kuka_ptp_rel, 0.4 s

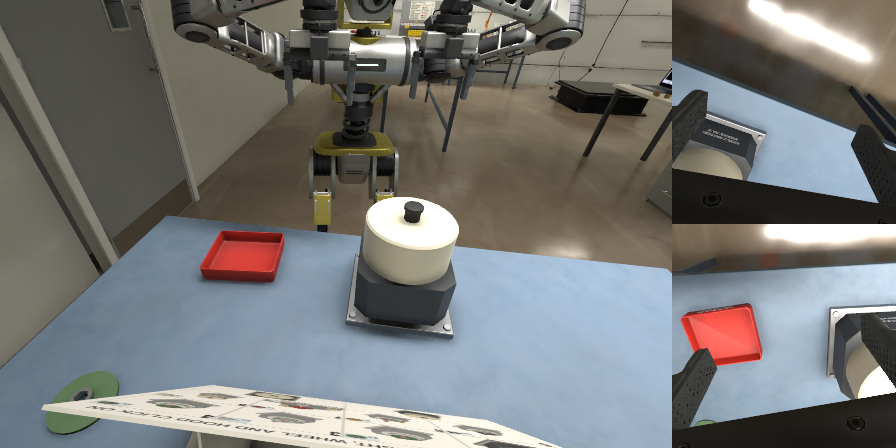R joints 115 36 -85 103 -66 103 -108, 385 -121 343, 0 0 -100, 0 100 0, 110. L joints 118 47 -83 122 122 -102 80, 305 153 340, 0 0 -100, 0 100 0, 110. Torso joints 397. Base. Camera 1060 -113 498, -82 4 -57, 3 100 2

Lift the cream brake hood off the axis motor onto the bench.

R: PTP_REL {A1 -0.18, A2 0.02, A3 -0.09, A4 -0.29, A5 -0.15, A6 -0.01, A7 -0.34}
L: PTP_REL {A1 -0.16, A2 -0.32, A3 -0.16, A4 -0.44, A5 -0.20, A6 0.00, A7 -0.17}
SET_base({forward 14.9, left -0.1, turn_left -2.65})
